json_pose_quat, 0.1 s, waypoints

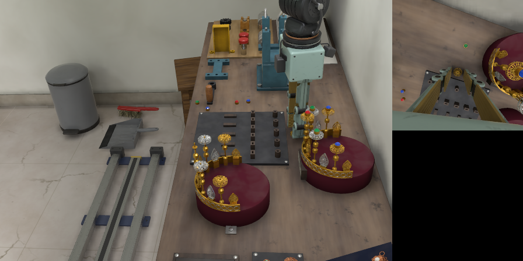R 764 542 34, 0 0 -100, 17 -98 0, 42. Camera 657 -476 730, -13 81 -57, 99 11 -8
{"arm": {"position": [0.764, 0.542, 0.034], "rotation": [0.000, 0.996, 0.087, -0.002], "gripper": 0.042}}

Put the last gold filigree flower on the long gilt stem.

{"arm": {"position": [0.764, 0.542, 0.024], "rotation": [-0.002, 0.996, 0.086, 0.002]}}
